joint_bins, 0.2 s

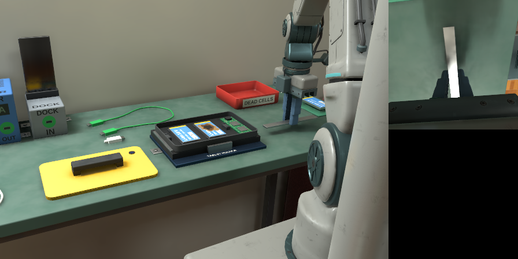R joints 28 21 -1 116 1 43 -118, 443 -213 31, 0 0 -100, -100 2 0, 17. Torso joints 392. Base. Camera -265 424 409, 81 -42 -41, -45 -89 1

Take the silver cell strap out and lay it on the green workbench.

128 133 128 130 128 121 128 0 128 128 128 128
